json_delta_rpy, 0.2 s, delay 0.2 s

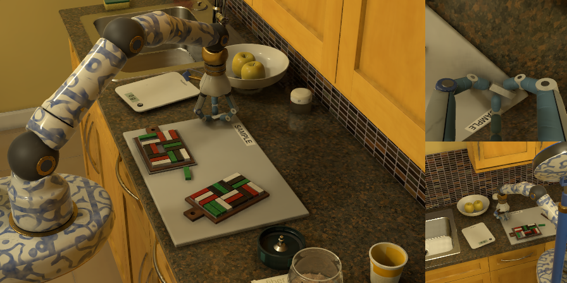R 581 259 16, 0 -1 -100, 97 23 0, 28, tips 0 -22 132, 19 11 132, -19 11 132. Base. Camera 12 -1372 1056, 27 79 -54, 94 -33 -1

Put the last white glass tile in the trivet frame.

{"arm": {"grip": 0.13}}
